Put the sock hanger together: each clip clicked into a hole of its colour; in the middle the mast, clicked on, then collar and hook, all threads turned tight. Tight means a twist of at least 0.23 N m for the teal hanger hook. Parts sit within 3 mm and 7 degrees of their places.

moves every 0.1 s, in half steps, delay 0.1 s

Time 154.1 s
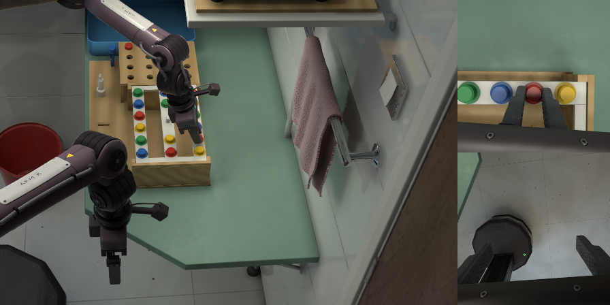C549 R477814452500600500510500401110e422734403 L518866579533594502505500400022e435780619

hold
hold
L498496501
L498498501500500500516
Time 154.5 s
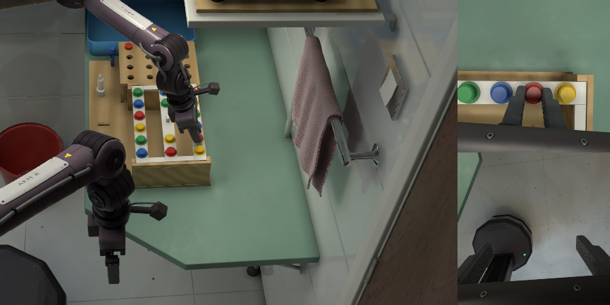C549 R477814452500600500510500401110e422734403 L518866579534594502505500400022e435779619

L498502501
L496506502
hold
hold
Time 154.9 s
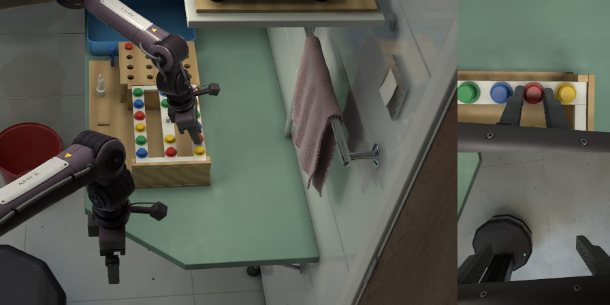C549 R477814452500600500510500401110e422734403 L518866579534594502505500400033e435780619

hold
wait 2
L495474504499498498500
L491454513501494497500
L473460541503484496500
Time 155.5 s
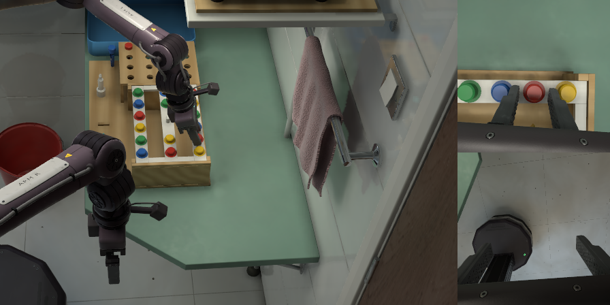C549 R477814452500600500510500401110e422734403 L518864579534594502506500400038e434779620

L455480568503476496500
L448492582501472497500e455490550
L448498586501472497500
L447500585503472496500
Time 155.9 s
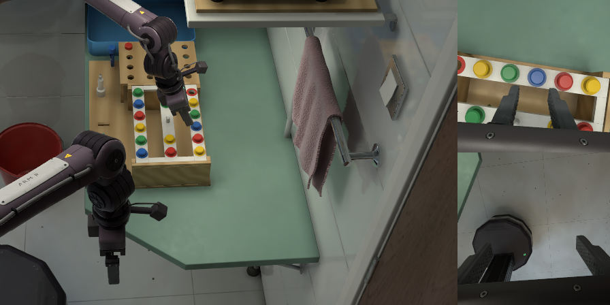C549 R477814452500600500510500401110e422734403 L510859592536593509522501403038e426776629

L448500582505472496500
L448500582503472496500
L447498585502474495500
L447498585502474495500
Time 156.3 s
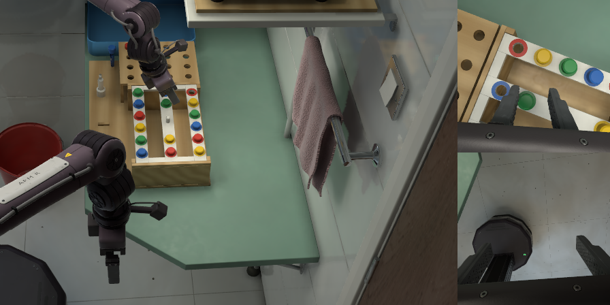C549 R477814452500600500510500401110e422734403 L498859611535592519543502410038e414775639

L448500582503472496500e454488524
L448500582503472496500e455484521
L448498582503472496500
L448498582503472496500
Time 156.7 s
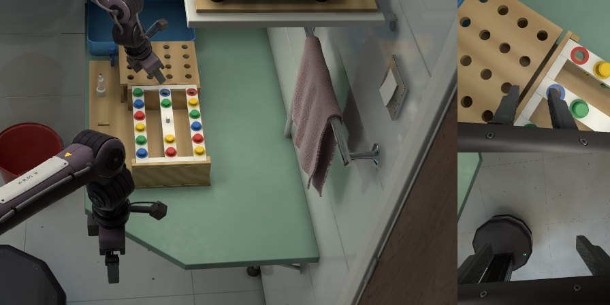C549 R477814452500600500510500401110e422734403 L487859630534590528561502421038e401772646

L448500582503472496500
L447500585503472496500
L449498584505472496500
L448500582505474496500
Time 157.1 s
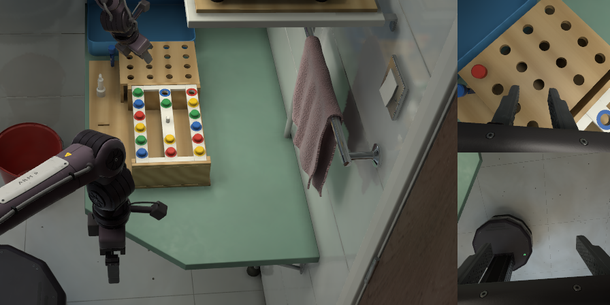C549 R477814452500600500510500401110e422734403 L476859649529589536577501436038e390770649

L450502577502474495500
L462514555501478497500
L479522534501484497500
L491516513502492499500
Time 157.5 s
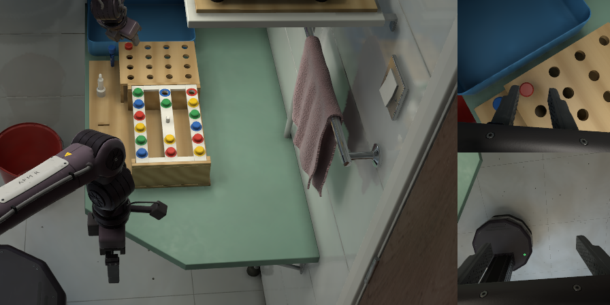C549 R476814452501600500510500401110e422734403 L465861665524587543588500452038e382768650

hold
hold
hold
L497498499
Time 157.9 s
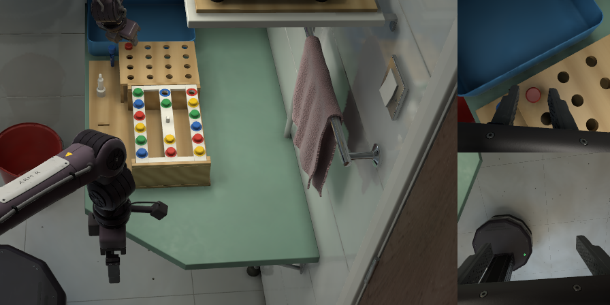C549 R477814452500600500510500401110e422734403 L465863667522587545589500455038e382768650

hold
L499508498
L499526498
L499528498
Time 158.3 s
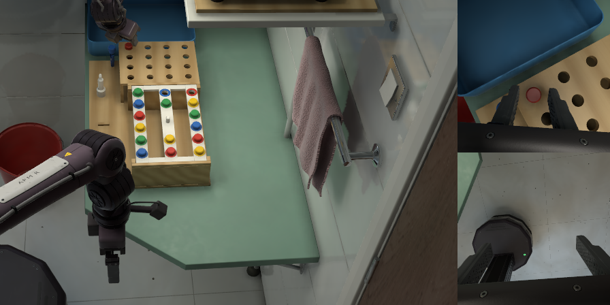C549 R477814452500600500510500401110e422734403 L464864667523587545589500455038e383769650

L499514498
hold
hold
hold
hold
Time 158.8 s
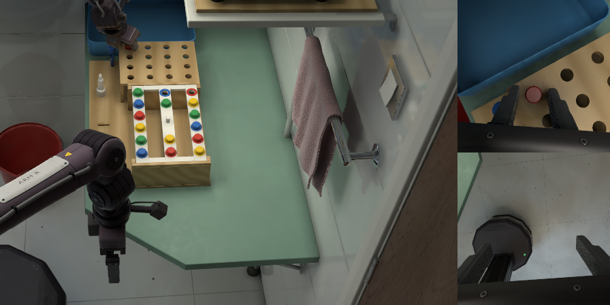C549 R477814452500600500510500401110e422734403 L465868667522587545589500455038e384770650

hold
hold
hold
L499496498500502500463
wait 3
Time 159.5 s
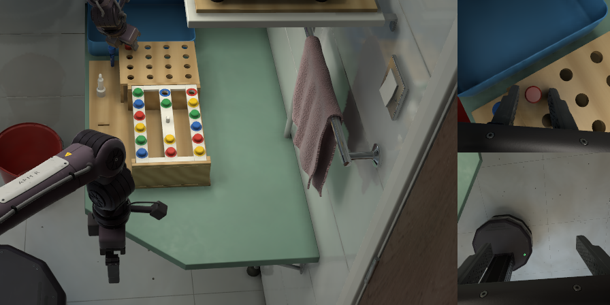C549 R477814452500600500510500401110e422734403 L465868667523587544589500454038e384770650

hold
hold
hold
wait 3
L497474499
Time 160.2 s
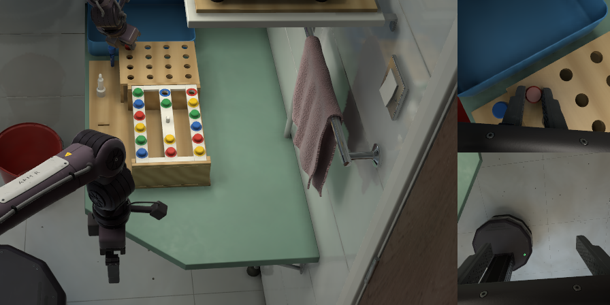C549 R477814452500600500510500401110e422734403 L465868667523587544589500454022e384770650

L497446499
L496422497500502500500
L500408496500506500500
L512406488500514500500
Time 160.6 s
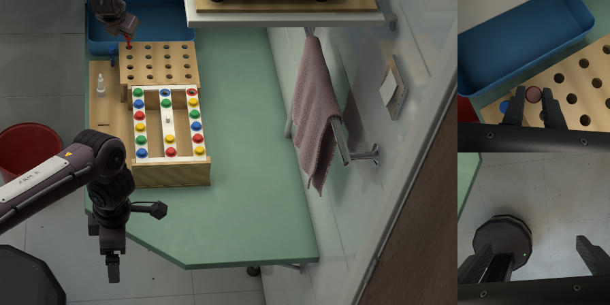C549 R477814452500600500510500401110e422734403 L465855666524587544588499453022e380767650

L526420475500524500500
L548452455502528499500
L566484438500528500500
L573498430501528502500e565510496
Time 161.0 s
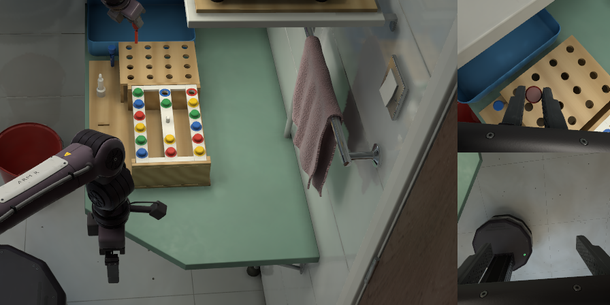C549 R476814452501600500510500401110e422734403 L473841659532586539578499438022e379765651

L573500430500528500500
L572498433501528497500
L570500432500528500500
L570498432500528500500
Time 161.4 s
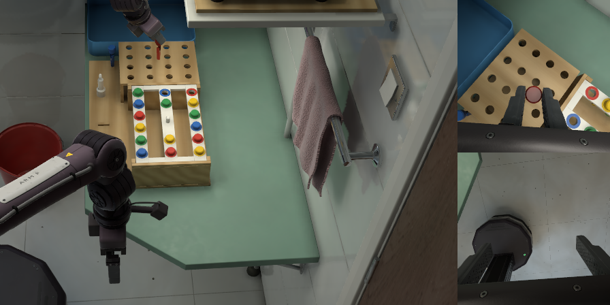C549 R477814452500600500510500401110e422734403 L490841644539586532563500422022e392767649

L571498431499528498500
L570500432499528498500
L567500435500528500500
L553498448502522499500e553502473
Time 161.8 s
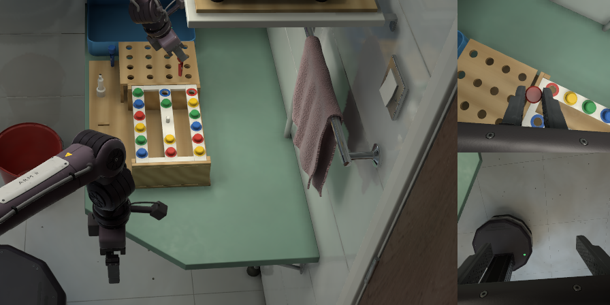C549 R477814452500600500510500401110e422734403 L506842629545587522545500410022e405770644

L536496463501514497500
L516496482499508498500
hold
hold
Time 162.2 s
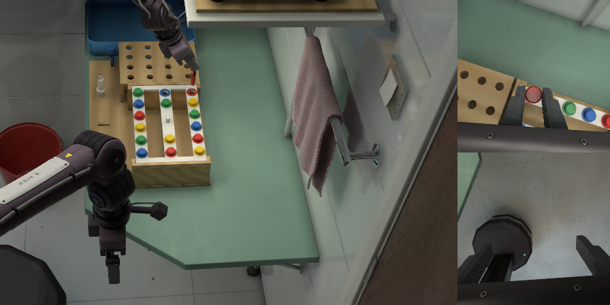C549 R477814452500600500510500401110e422734403 L513841622547586518536500407022e412770641

hold
hold
hold
L498500501
hold
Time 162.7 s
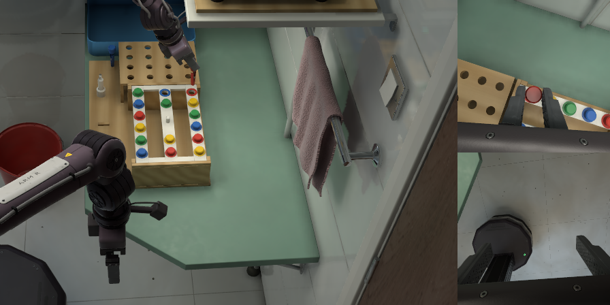C549 R477814452500600500510500401110e422734403 L513842623547586518536500407022e412770641

hold
hold
L497524499
L497550499501498502500
L497568499
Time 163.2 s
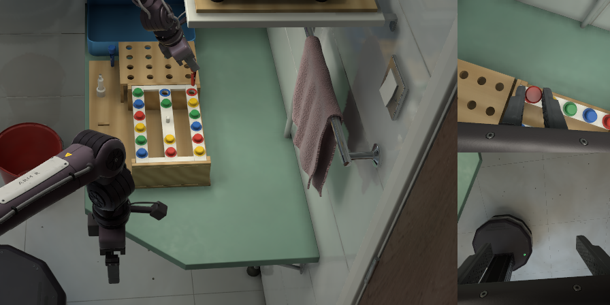C549 R477814452500600500510500401110e422734403 L513844623547586518536500407022e412771641

L497572499
L496566500
L497554499
L497540499e509512491
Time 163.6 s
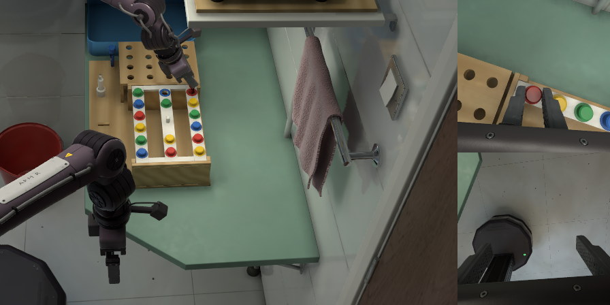C549 R477814452500600500510500401110e422734403 L513859623546587519537501407022e414777639

L498530501e510504493
L498520501e508506494
L496518500
L496520500
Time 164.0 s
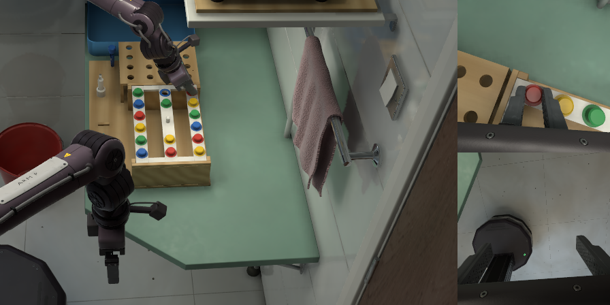C549 R476814452501600500510500401110e422734403 L513865623547586519537500407022e415778638

L496518500
L497504499
L496494500
L497490499
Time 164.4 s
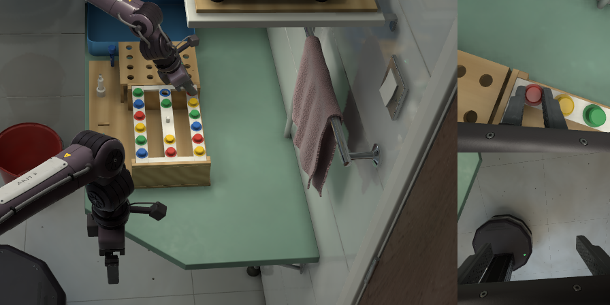C549 R477814452500600500510500401110e422734403 L513866623547586519537500407022e415779638

L497490499
hold
hold
hold
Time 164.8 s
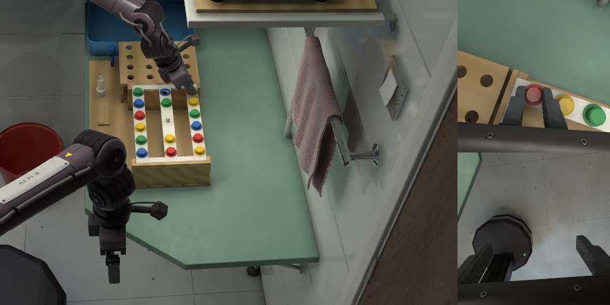C549 R477814452500600500510500401110e422734403 L513865623546587519536501407022e415778638

hold
L497502499500500500516
L497506499
hold
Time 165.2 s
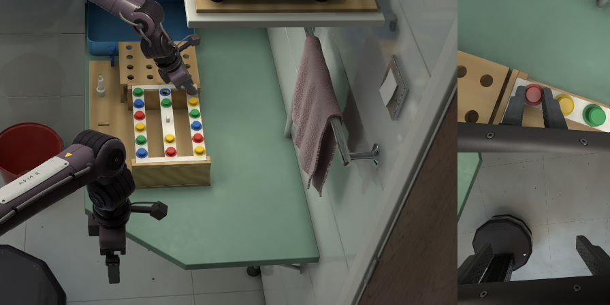C549 R477814452500600500510500401110e422734403 L513865623546587519536501407022e415778638

hold
hold
hold
hold
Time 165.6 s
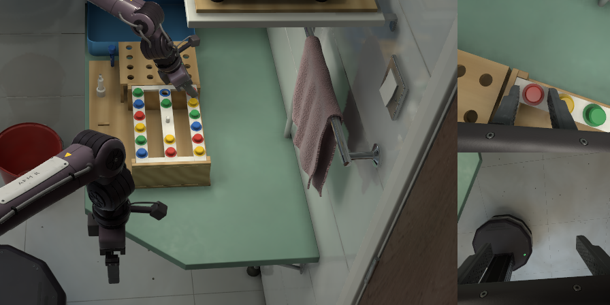C549 R477814452500600500510500401110e422734403 L513866623546587519537501407038e415779638

hold
L490474502499500498500
L479454508501498497500
L449462519502496495500
L420484531503494492500
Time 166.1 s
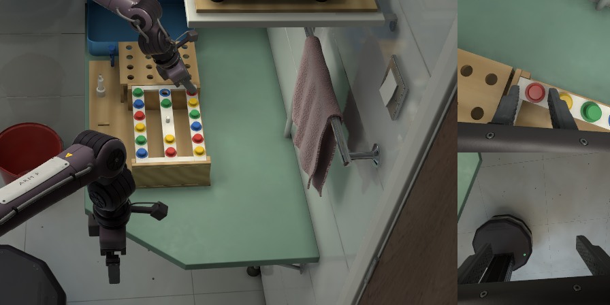C549 R477814452500600500510500401110e422734403 L511861623547586519537500407038e412777640

L407496537505492491500
L407500537505492491500
L406500535503492492500
L408500535503492492500
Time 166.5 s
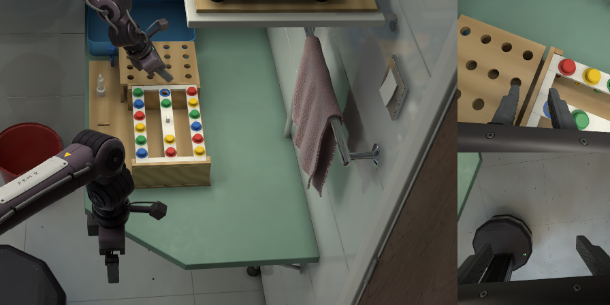C549 R476814452501600500510500401110e422734403 L492859631551582524542501409038e393773648

L408500535505492491500
L408500535505492491500
L406500535505494491500
L407500537505494491500
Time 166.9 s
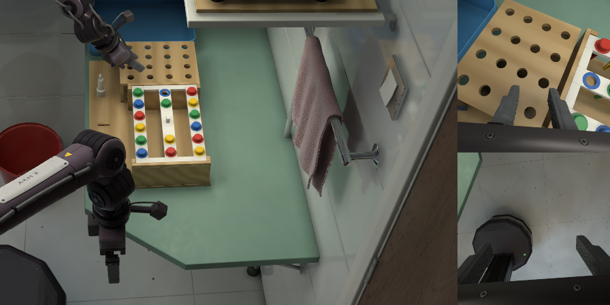C549 R477814452500600500510500401110e422734403 L472859639555578530548500412038e374765651

L409500536505492491500
L411500537505492491500e439460487
L422504546505494491500
L442510556503494492500
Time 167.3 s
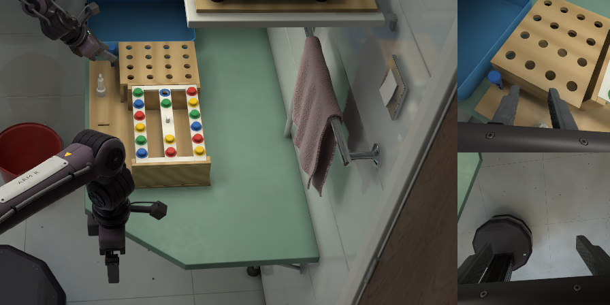C549 R477814452500600500510500401110e422734403 L451859647558573536553500415038e358755648

L489520565
L536524567
L548522555
L536516538
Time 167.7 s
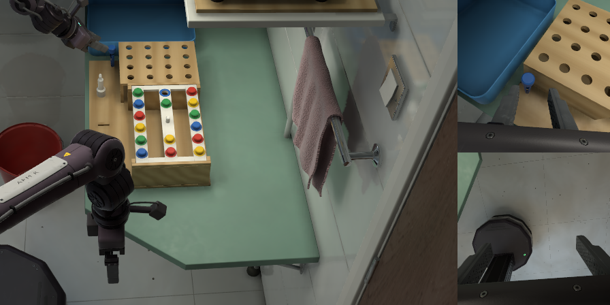C549 R476814452501600500510500401110e422734403 L448863661559571538555499416038e358755648

L515506517
hold
L496496500
hold
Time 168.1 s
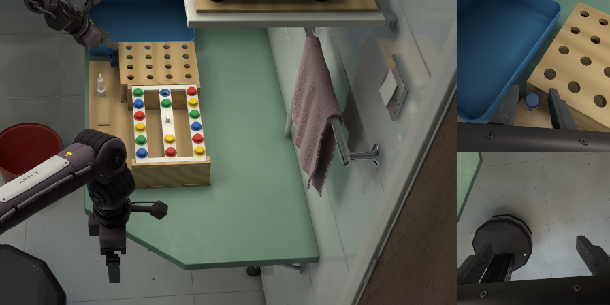C549 R477814452500600500510500401110e422734403 L453866666559571538555499416038e361758649

L499502498
L499518498502500499500
L497532499
L498522496
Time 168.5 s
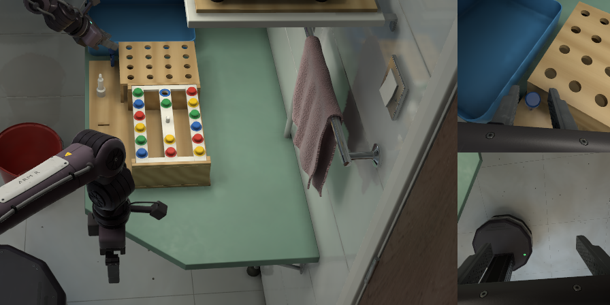C549 R477814452500600500510500401110e422734403 L453867667559571539555500417038e362759649

L499506498
hold
hold
hold
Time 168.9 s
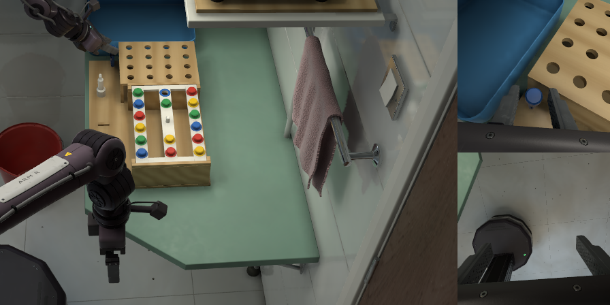C549 R477814452500600500510500401110e422734403 L453871666559570539555500416038e365760650

hold
L497496499500498500463
hold
L499498498
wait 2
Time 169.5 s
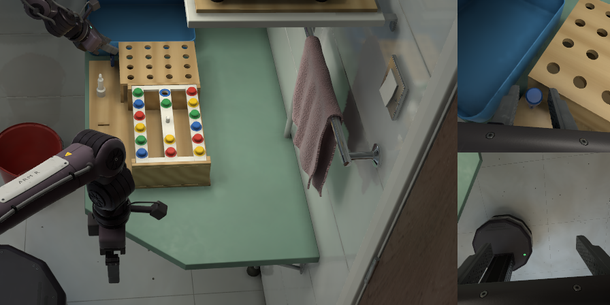C549 R477814452500600500510500401110e422734403 L453870667559571539556500417037e364760650

hold
hold
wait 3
L490480489
L481458478
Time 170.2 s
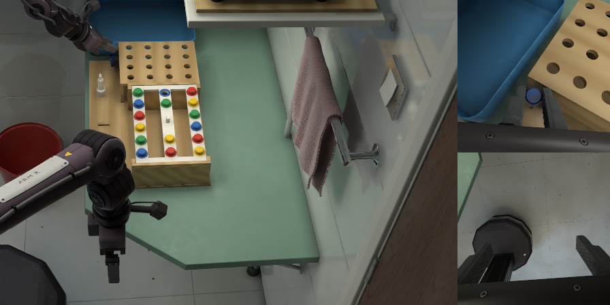C549 R477814452500600500510500401110e422734403 L453870666559571539556500417021e365760650

L470438470
L464424462
L464418457e434456473
L469420457e435462469
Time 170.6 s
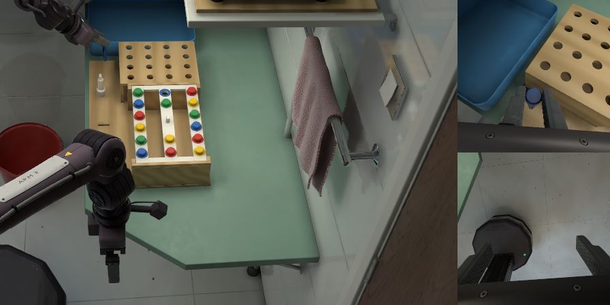C549 R477814452500600500510500401110e422734403 L447858660559571539556500417021e354752647

L485428454500502500500
L507440448
L542464449500506500500
L570488452500508500500
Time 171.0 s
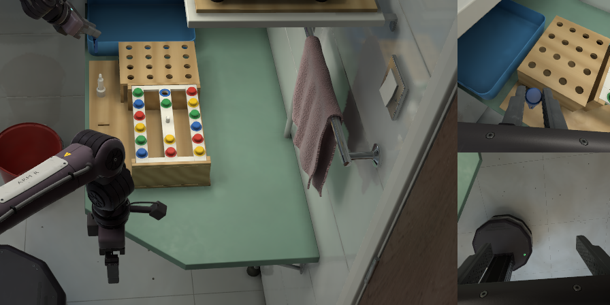C549 R476814452500600500510500401110e422734403 L444842650559571539555500416021e343745641

L583500452500508500500
L583502452500508500500
L580500454500508500500
L579498452500508500500
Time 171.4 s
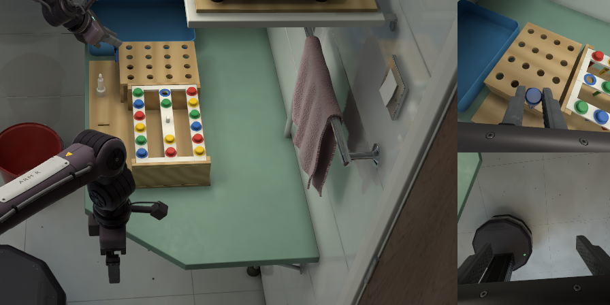C549 R477814452500600500510500401110e422734403 L462841639561571535550500413021e357755648

L579500452500508500500
L581500451500508500500
L582500453500510500500
L576500455500508500500
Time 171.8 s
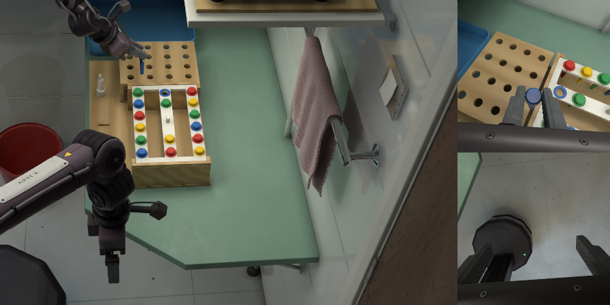C549 R477814452501600500510500401110e422734403 L480841629563571531544500410021e376765651

L558498464500506500500
L537496476502504499500
L516498488
L502498495499502498500
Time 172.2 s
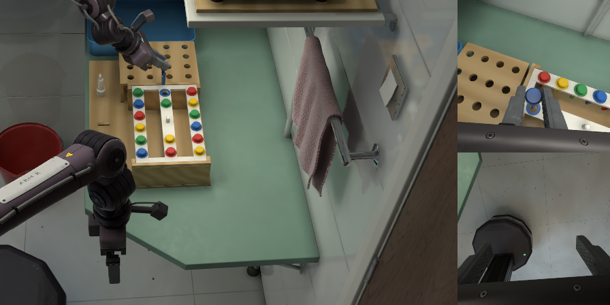C549 R477814452500600500510500401110e422734403 L494842621565571528539501408021e389771649

hold
hold
L496524502
L496550500e513506494
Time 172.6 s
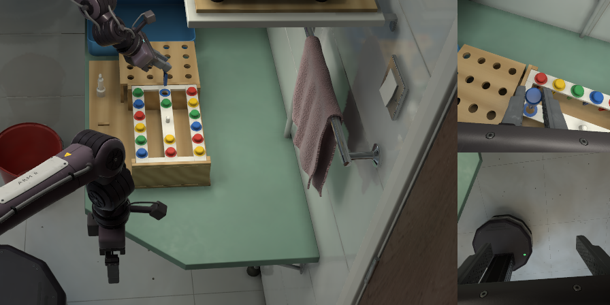C549 R476814452501600500510500401110e422734403 L494841620565570527539500408021e390771649

L497566499500500500500e515514495
L498570501e516522492
L496568500
L497556499
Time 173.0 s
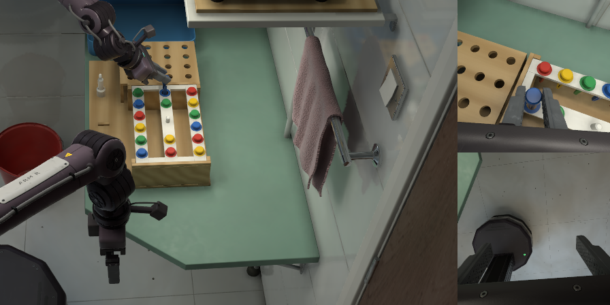C549 R477814452500600500510500401110e422734403 L494855621565571528539500408021e392774648

L497542499
L497530499
L495522498
L495518498
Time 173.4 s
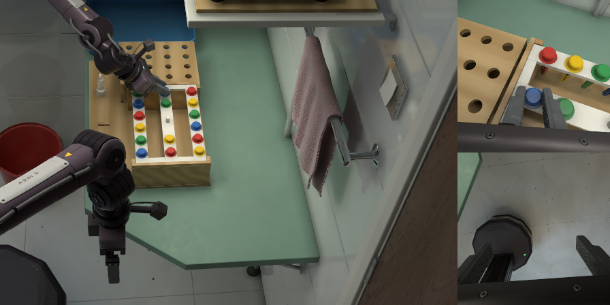C549 R477814452500600500510500401110e422734403 L495865621566570528539500408021e394778647

hold
hold
L496504500
L496492500
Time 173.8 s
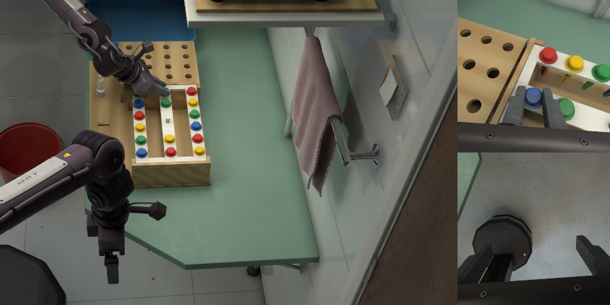C549 R476814452501600500510500401110e422733403 L494865621566569528539500408021e394779646

L495490498
hold
hold
hold
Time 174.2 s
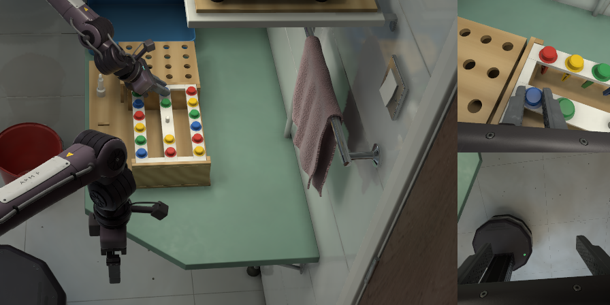C549 R477814452500600500510500401110e422734403 L494865621565571527539500408021e394778647

L497494499
hold
L497496499500500500516
L497500499
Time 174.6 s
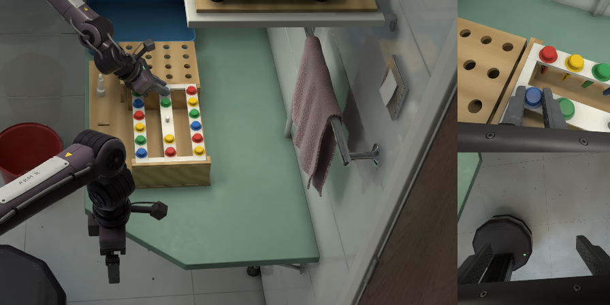C549 R477814452500600500510500401110e422734403 L494865621565571528539500408021e394778647

L497504499
hold
hold
L497500499
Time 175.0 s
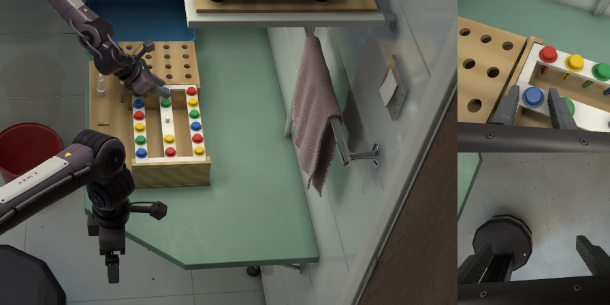C549 R477814452500600500510500401110e422734403 L494865620565571527539500408037e394778647

hold
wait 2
L496476500
L490456502
L462460513496498506500
